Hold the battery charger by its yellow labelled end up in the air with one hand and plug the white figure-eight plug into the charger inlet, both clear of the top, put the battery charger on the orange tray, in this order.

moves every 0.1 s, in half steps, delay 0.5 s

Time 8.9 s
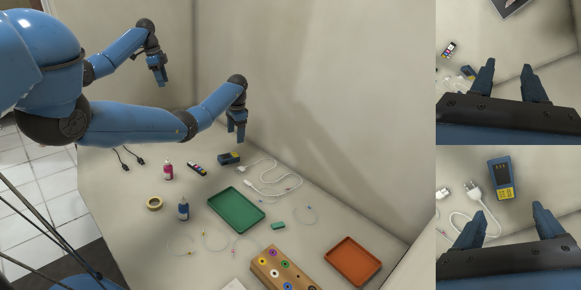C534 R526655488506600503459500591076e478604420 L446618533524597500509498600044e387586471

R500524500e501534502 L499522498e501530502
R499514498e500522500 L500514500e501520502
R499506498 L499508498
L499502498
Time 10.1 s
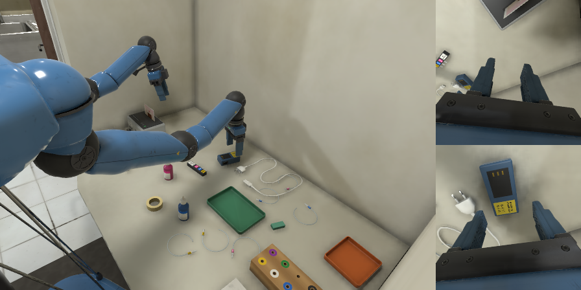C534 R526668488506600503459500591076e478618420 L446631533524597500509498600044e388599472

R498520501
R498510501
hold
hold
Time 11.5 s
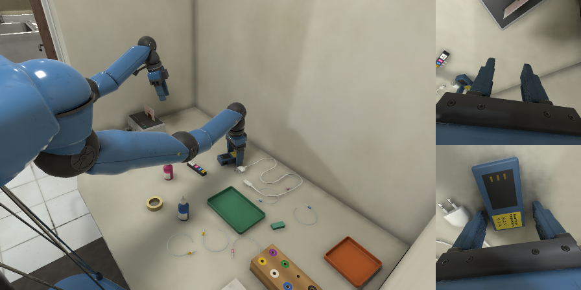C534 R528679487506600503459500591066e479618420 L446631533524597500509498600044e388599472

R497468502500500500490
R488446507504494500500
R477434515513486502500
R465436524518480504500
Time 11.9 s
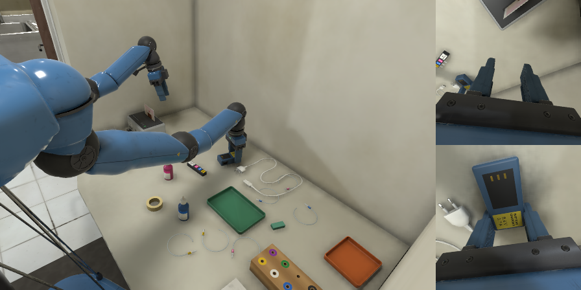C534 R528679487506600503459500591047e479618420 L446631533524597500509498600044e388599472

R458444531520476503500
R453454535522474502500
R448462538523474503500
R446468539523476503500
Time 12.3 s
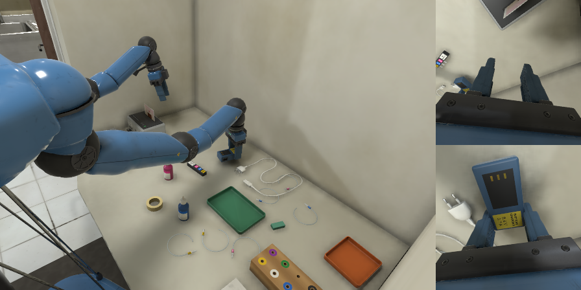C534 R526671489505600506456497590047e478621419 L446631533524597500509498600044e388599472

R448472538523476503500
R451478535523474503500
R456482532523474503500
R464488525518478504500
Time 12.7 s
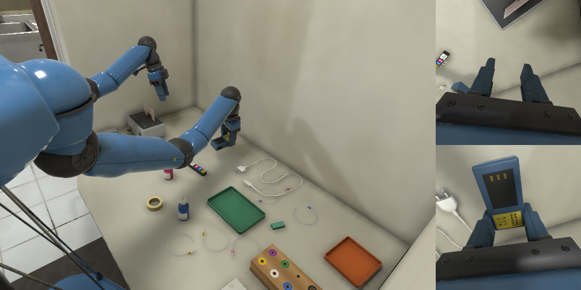C534 R516659496501597522441483579047e474625418 L446631533524597500509498600044e388599472

R471492518514484501500
R482494512510490501500
R493496504505494502500
hold
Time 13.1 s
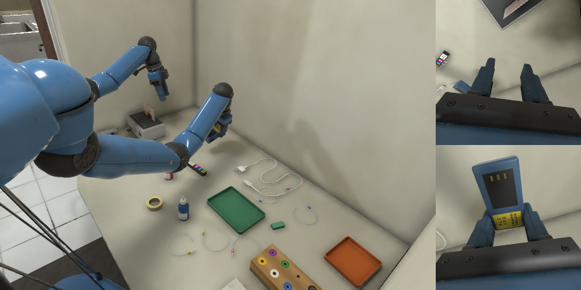C534 R505653504494592538427470562047e471629417 L446631533524597500509498600044e388599472

hold
hold
B499498498
B498491492
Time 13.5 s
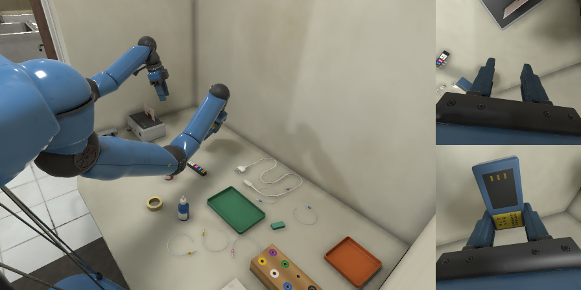C534 R500652508488588546422463550047e470630417 L446631533524597500509498600044e388599472

B496481483
B494472475
B492464467
B491457460
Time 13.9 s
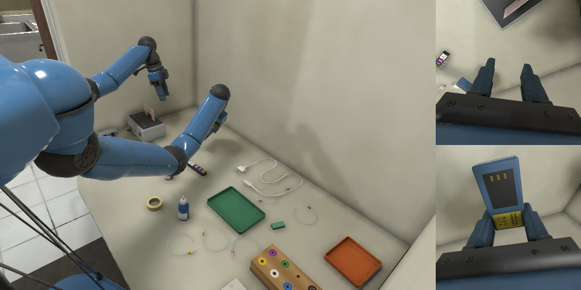C534 R500652507488588546421463550047e470630416 L446631533524597500509498600044e388599471

B489451455
R499498498 B487448452
B487446450
B487446449
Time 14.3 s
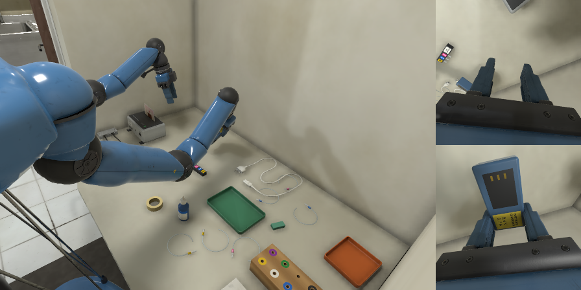C534 R520652491491588547425463555047e483630402 L468631520524597498517498599044e405599463

B487447450
B488449453
B489454458
B491460463
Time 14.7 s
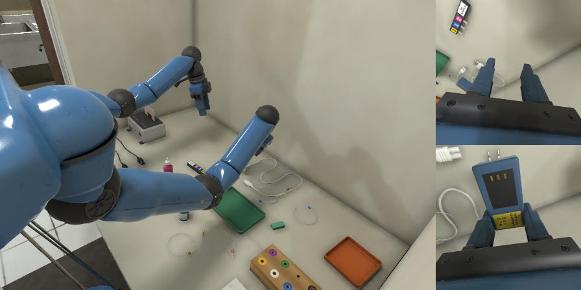C534 R551652459497588547433463564047e507630371 L504631494523597495529498596044e438599442

B493468469
B495476477
B497486487
hold
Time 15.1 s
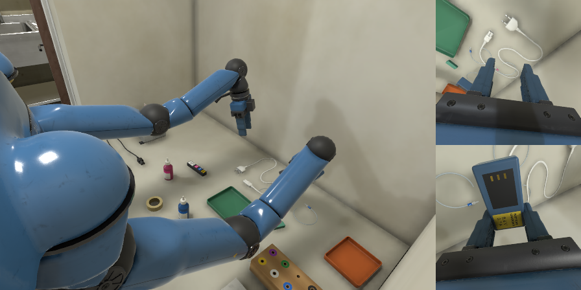C534 R583652415504588548443463573047e524630337 L541631458522597492543498590044e467599417

hold
hold
hold
hold
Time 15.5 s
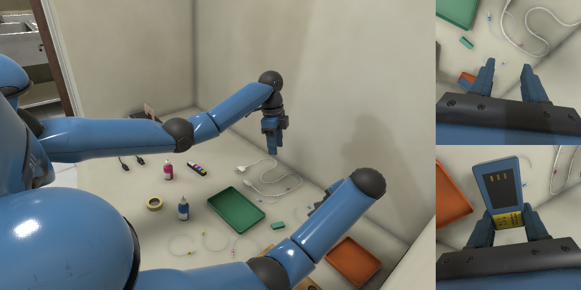C534 R598652388508588548450462578047e531630319 L559631434521597490551498586044e480599404

hold
hold
hold
L495502503500502500500
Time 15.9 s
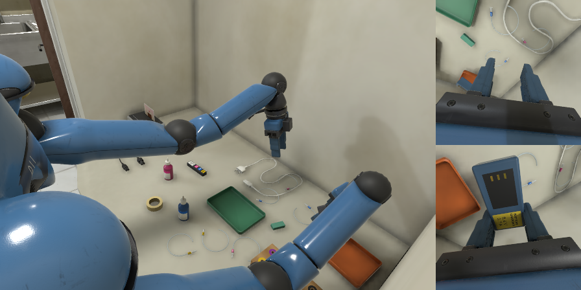C534 R597652390508588547450463578047e531630319 L559631435522597490551498586044e480599404

L476518511500510500500
L455540523498518501500
L443558529498526501500
L441568530498534501500
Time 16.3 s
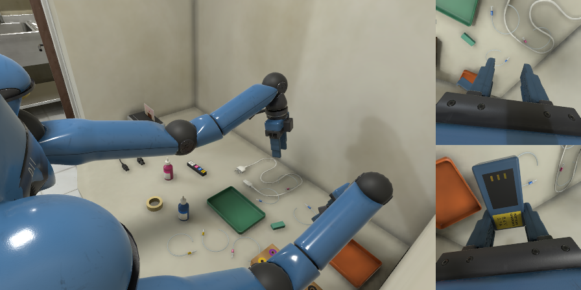C534 R597652389508588547450463578047e531630319 L559631434522597490551498586044e480599404

L448580527499534503500
L461588520499530503500
L475584512500520500500
L485574506500508500500
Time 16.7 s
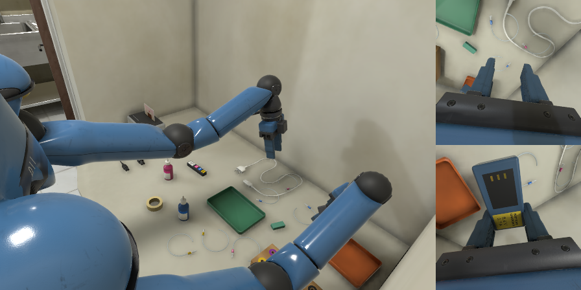C534 R597652389508588547450463578047e531630319 L551639439520597487561499579044e475608406

L492560502
L497544502
L498522501
hold
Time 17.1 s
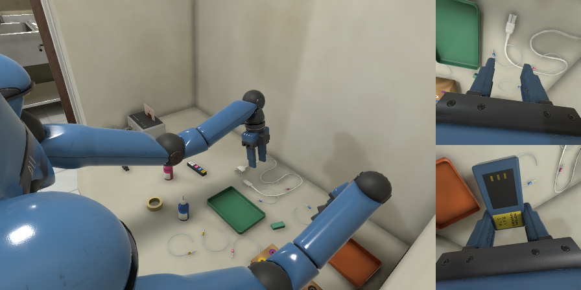C534 R597652389508588547450463578047e531630319 L542657444515597482577500564044e469616409

hold
hold
hold
L501498497
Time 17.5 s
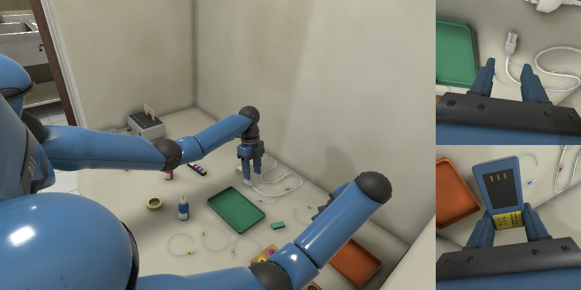C534 R597652389508588547450463578047e531630319 L541668444515597482578500563044e468619408

hold
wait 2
L499520498
L499540498502500499500
L501542497
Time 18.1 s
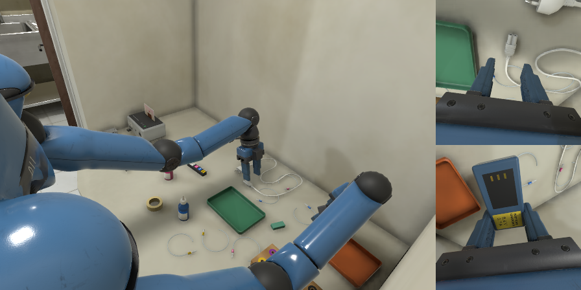C534 R597652389508588547450463578047e531630319 L541667444515597482578500563044e468619408

L502534499
L500526500
L498518501
L498510501
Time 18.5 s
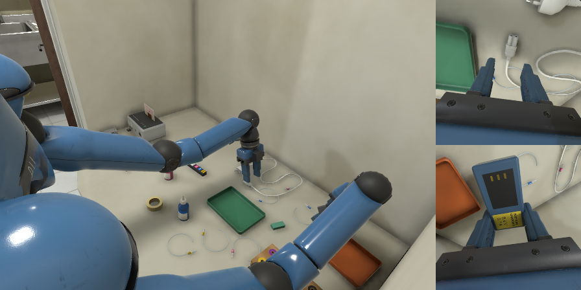C534 R597652389508588547450463578047e531630319 L541673444515597482578500563044e468620407

hold
hold
L499500498500500500460
L499500498500500500460
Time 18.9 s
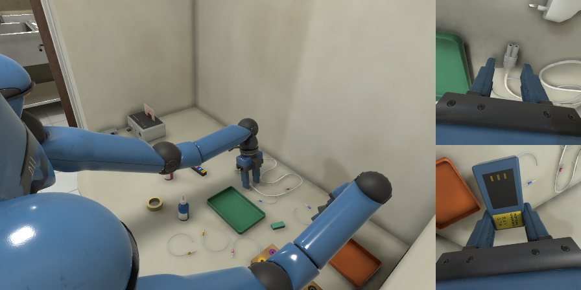C534 R597652389508588547450463578047e531630319 L541678444515597482578499563044e468620407

L499498498500500500460
hold
L500498500500500500462
hold
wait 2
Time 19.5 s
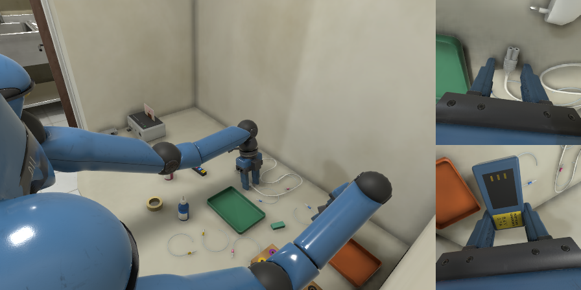C534 R597652389508588547450463578047e531630319 L541679444515597483578499563031e467621407

R496498500 L500496500
R480490509503496498500 L500478500
R462484521509492495500 L500458500
R453480526516488491500 L499438498493496499500
R453478526524484489500 L499424498486490499500
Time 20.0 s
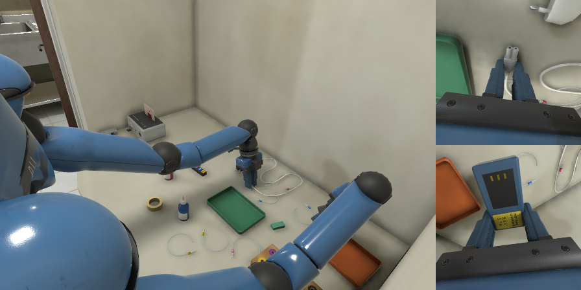C534 R597652389508588547450463578047e531630319 L541679444515597482578499563018e467620407

R457480526525480488500 L499430498481486499500
R459482525527480487500 L500444496477484499500
R458482523527480487500 L501454497474482499500
R457480522527480487500 L501458497473480497500
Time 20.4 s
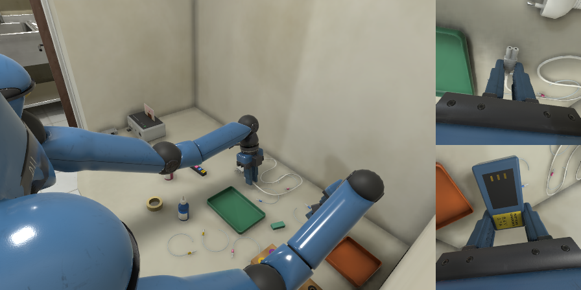C534 R589649394509583555443459571047e527634319 L541668444516597480576501565018e468619408

R455478523527480487500 L501460497475480496500
R455480523527480487500 L502462499476480498500
R455480523527478487500 L501464497474480499500
R455480523527478487500 L501468497473480497500
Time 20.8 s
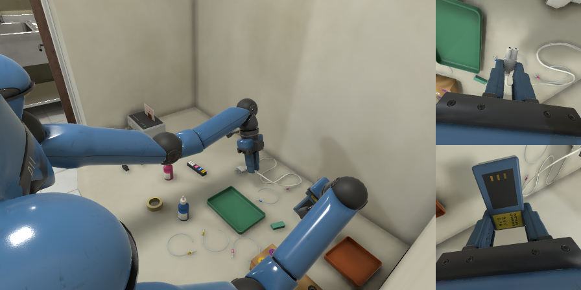C534 R581645398508571570430454555047e521642315 L542657443519592467568511572018e468613413

R457478522527480487500 L502468499475482496500
R454480521527480487500 L502468499476482498500
R454478521526480485500 L501470497474480499500
R454478521525480488500 L501472497473480497500
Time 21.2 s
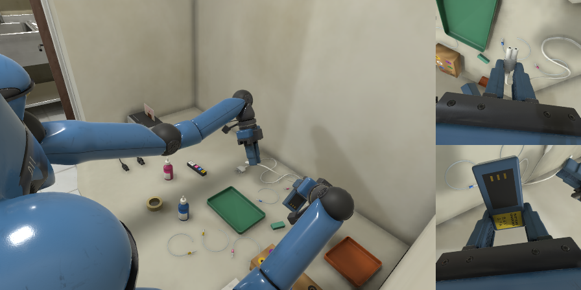C534 R571641404502555584418453533047e515648312 L542649443527584453557525579018e467609417

R453480519525480488500 L500474500475480496500
R453482519527480487500 L500474500476480498500
R455480518527480487500 L500476500474482499500
R457478517527480487500 L500478500473482497500
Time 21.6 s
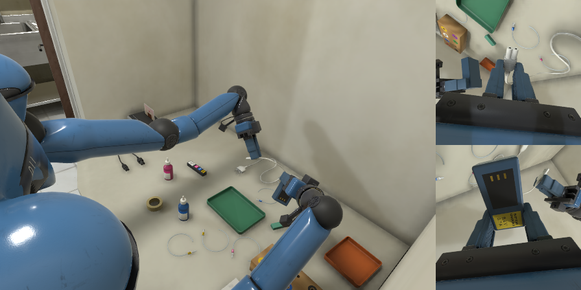C534 R562636409493537593410458510047e510651309 L542642442536574443545540580018e464608420

R457480517526480485500 L499480498475480496500
R459482516526480485500 L499480498476480498500
R459482514527480487500 L499482498474480499500
R459480514527480487500 L500482500473480497500
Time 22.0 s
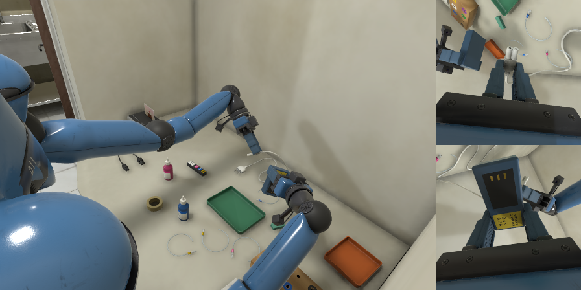C534 R551632413481519596406467488047e507653309 L543637442547561436534555577018e461611422

R462482514527480487500 L499484498475482496500
R464482513527480487500 L497486499475482496500
R465484511526478485500 L497488499475480496500
R465486511524478486500 L497488499474480499500
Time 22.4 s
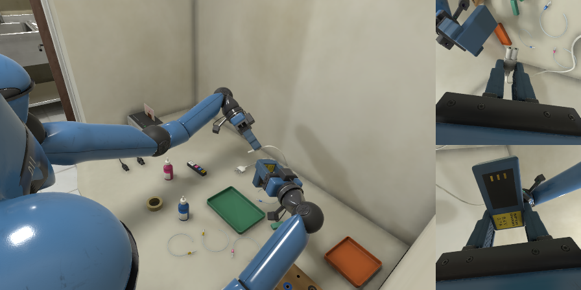C534 R542628417468502595407482469047e506653310 L543632442558547433524568569018e457617422

R468484509524480486500 L496490497474480499500
R470486508527480487500 L496490497475480496500
R471486509527480487500 L494492497475482496500
R472486511523482487500 L494494497477484497500
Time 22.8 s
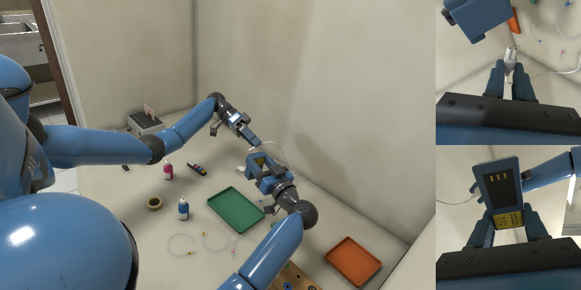C534 R534624420452488587412500452047e507651314 L542629442569533435516580557018e452625420

R475484516516488491500 L489498492483488498500
R478484519509492495500 L485500490490492499500
R488490511 L489500492495496498500
hold
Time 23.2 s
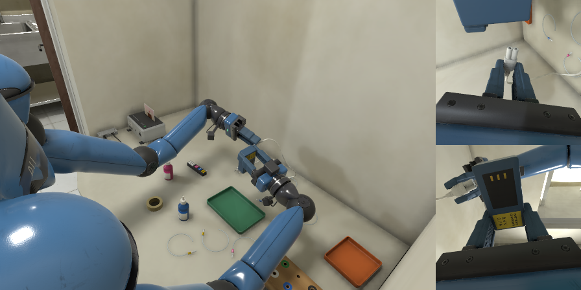C534 R527621423438477575422519441047e510646320 L541627442578519441510590542018e447634415

hold
hold
hold
R497498499502500499500 L493502495502498499500
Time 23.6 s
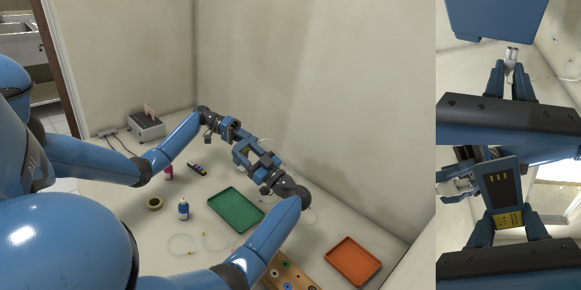C534 R523619426432474569427528438047e512642325 L539627440582513445508594534018e443640412

L488506491502496499500
hold
L496500497
hold
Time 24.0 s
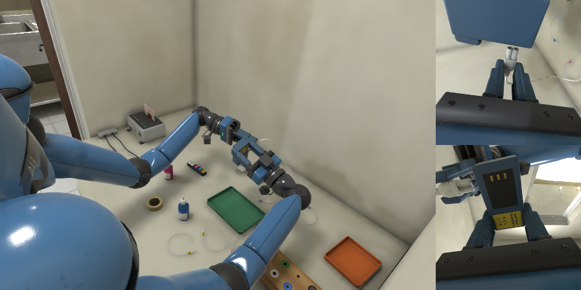C534 R523619426432474569427528438047e512642325 L539627440582513445508594534018e443640412

L500500500
R500500500
hold
L499498498502500499500
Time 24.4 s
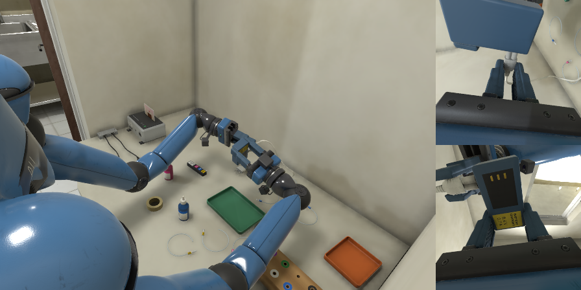C534 R523619426432474568427529438047e512642325 L537628439583513446508593535018e441642410

L497498499
L496500497
R500498500 L494502497
L493502495
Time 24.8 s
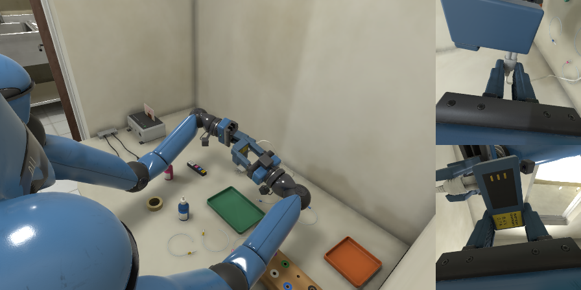C534 R523619426432474568427528438047e512642325 L538628439583513446508593535018e441642410

R501498502 L492502493
R504498503502502499500 L491502491
R505496504503502498500 L490502490500502500500
R507496505504504495500 L489502488
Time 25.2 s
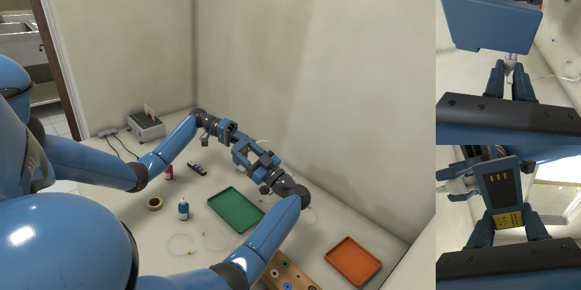C534 R523619426432474568427528438047e512642325 L537629439584513447508593536018e441643409

R508498507 L490504487
R511496508504504495500 L488506486
L486506483
R512494509 L486504483
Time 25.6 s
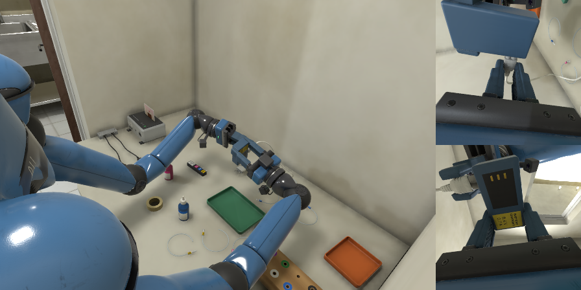C534 R523619426431474568428528437047e512641325 L535629438584513447508593536018e439644408

R511496508507508496500 L489504485
hold
R512494509506508494500
hold
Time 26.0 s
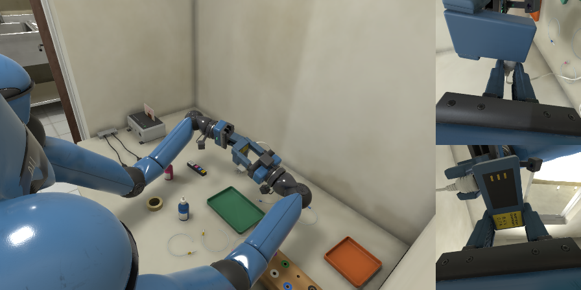C534 R523619426430475567429528436047e513640326 L534630437585513449508593536018e438646407

hold
R507496505505508497500 L493502488
R503496501502508499500 L498500492
R498498497501506502500 L502498495
